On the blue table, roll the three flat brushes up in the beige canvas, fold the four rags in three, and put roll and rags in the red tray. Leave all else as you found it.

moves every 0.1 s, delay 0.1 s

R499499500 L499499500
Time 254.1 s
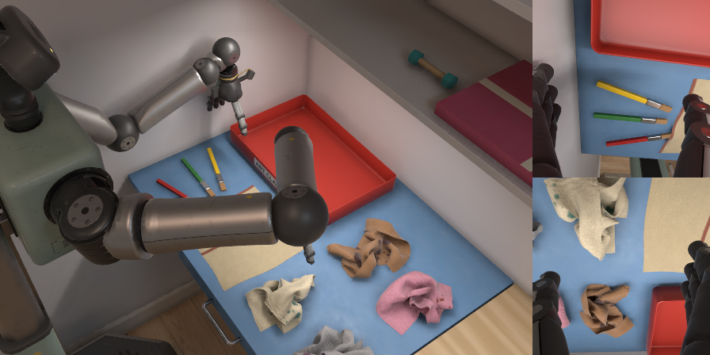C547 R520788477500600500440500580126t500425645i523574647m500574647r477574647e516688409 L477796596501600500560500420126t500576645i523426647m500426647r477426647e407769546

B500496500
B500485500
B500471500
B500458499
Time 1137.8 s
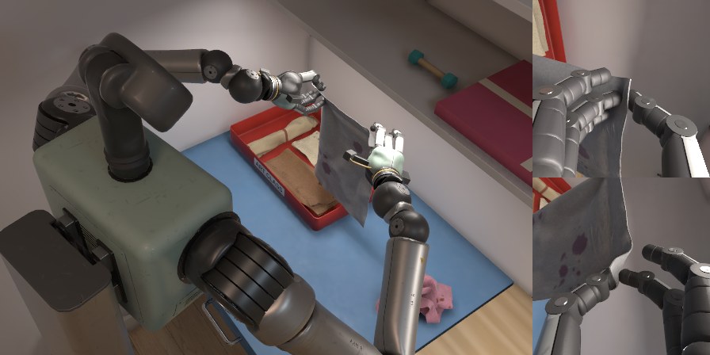C547 R568736505503525597534408522000t500488646i523530647m500505643r477530647e557749365 L537736550576544548537410523000t500511645i523481646m500494644r477481647e406717539

Le504534485
L499499498e506534483
Le507535481
L499499499500500500500e509534479
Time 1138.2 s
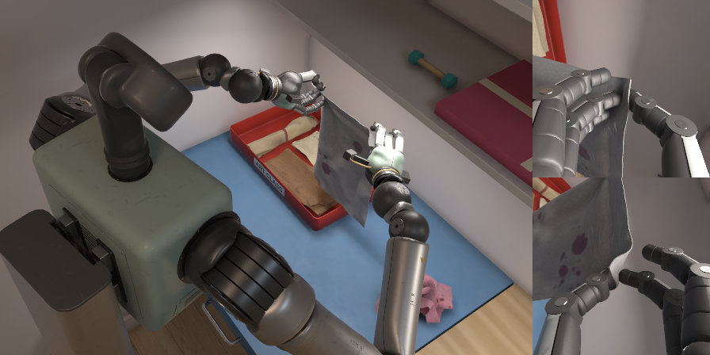C547 R567736505503525597534408522000t500488646i523530647m500505643r477530647e557749365 L537736550576544548537410523000t500511645i523481646m500494644r477481647e408732532

L499500499e511534477
Le512533475
Le514533472
Le516531469
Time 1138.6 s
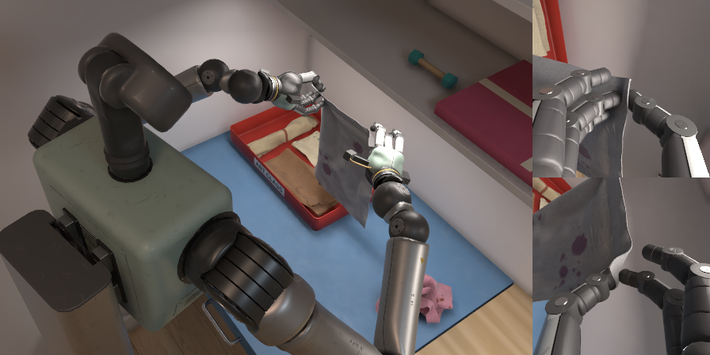C547 R567736505503525597534408522000t500488646i523530647m500505643r477530647e557749365 L536736550576544548537410523000t500511645i523481646m500494644r477481647e413746521

L499499498e518528468
Le519526467
Le520523466
L500499498e520519465
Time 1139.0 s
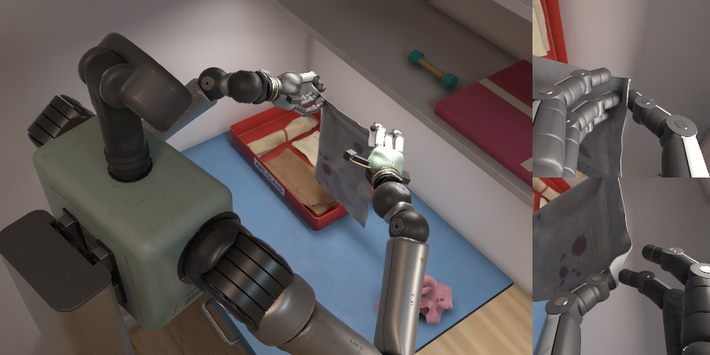C547 R568736505503525597534408522000t500488646i523530647m500505643r477530647e557749365 L536736550576544548537410523000t500511645i523481646m500494644r477481647e421759506

Le520516466
L499499499
Le505502494
hold
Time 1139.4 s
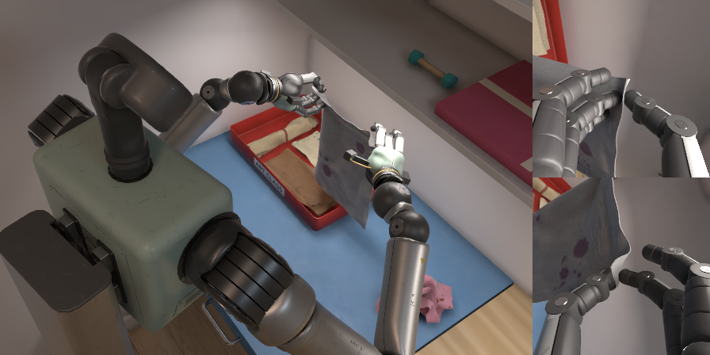C547 R568736504503525597534408522000t500488646i523530647m500505643r477530647e557749365 L537736550576544548537410523000t500511645i523481646m500494644r477481647e427763497

L498499500500500500500
hold
hold
hold
hold
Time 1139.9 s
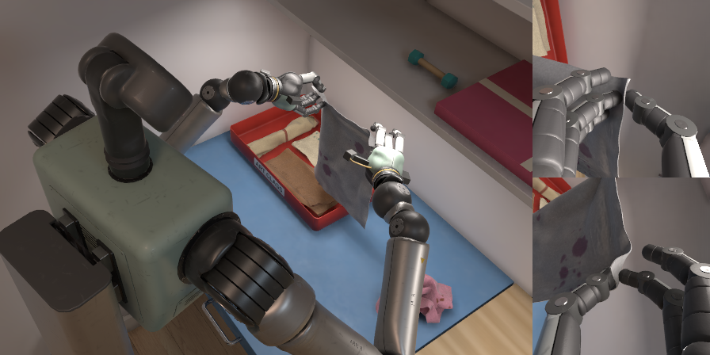C547 R568736505503525597534408522000t500488646i523530647m500505643r477530647e557749365 L537736550576544548537410523000t500511645i523481646m500494644r477481647e427763496

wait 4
Re502502503 Le506502500
R499498499e504505504 L499498499e513506498
Re506507506 Le518510496
R499498500e508509507 Le523511495
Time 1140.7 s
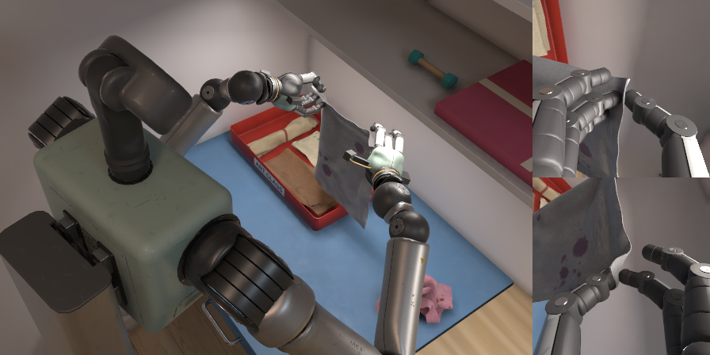C547 R567736505503525597534409522000t500488646i523530647m500505643r477530647e558751366 L536736550576544548537410523000t500511645i523481646m500494644r477481647e431766495

Re509510507 Le527512493
Re509511508 Le531512491
Re509511508 Le533510489
Re508510508 Le533509487
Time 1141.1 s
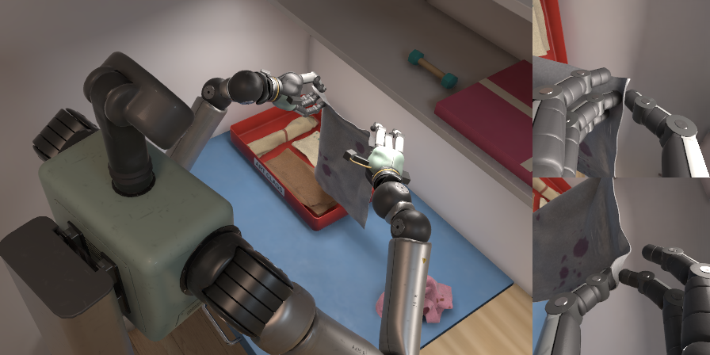C547 R568736505503525597534409522000t500488646i523530647m500505643r477530647e562756369 L536736550576544548537410523000t500511645i523481646m500494644r477481647e444772491

Re508509508 Le531505487
R499499500e507508507 Le528503490
Re505506506 L499499499e521501493
R498500500 L498499500500500500500e513501496
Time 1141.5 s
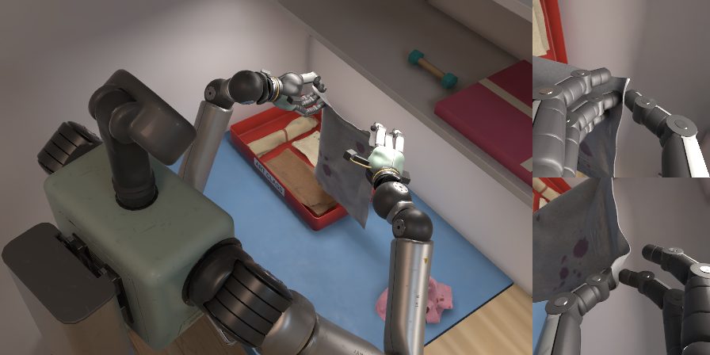C547 R568736505503525597534408522000t500488646i523530647m500505643r477530647e565760371 L537736550576544548537410523000t500511645i523481646m500494644r477481647e457774485

hold
hold
hold
hold
